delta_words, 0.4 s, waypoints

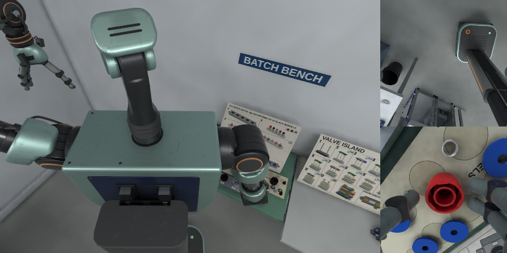R 265 1047 634, 0 100 0, -29 0 96, 50, tips 0 -34 145, 12 33 146, -12 33 146. L -482 436 576, 0 100 0, 100 0 0, 126, tips 0 75 145, 12 -74 147, -12 -74 147. Base. Camera 1882, 1 75 66, 100 -1 0

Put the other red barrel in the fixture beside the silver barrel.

R right 0 close 10t500506500i500495500m500493500 L near 1 tipaway 0 B500500500
